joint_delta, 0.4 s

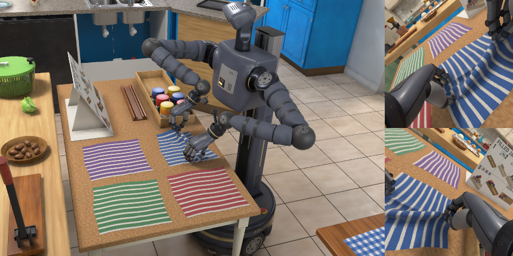R joints 103 6 -109 126 60 -95 142, 394 22 49, 7 9 -99, 95 -31 4, 0, tips 16 45 122, 21 58 125, 4 57 124, -12 52 121, -28 55 109. L joints 56 73 -72 138 45 -58 57, 417 200 15, 0 -11 -99, -95 30 -3, 36, tips 15 -24 124, 21 -73 126, 4 -76 125, -12 -73 122, -28 -75 109. Torso joints 584. Base. Camera 1258 1371 1035, -49 -70 -52, -84 54 5

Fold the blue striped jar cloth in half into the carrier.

Rt501511495i499489496m500497499r500500500l500500500 L498503499501500502500494t500496500i500504500m500501500r500505500l500505500 B500500500
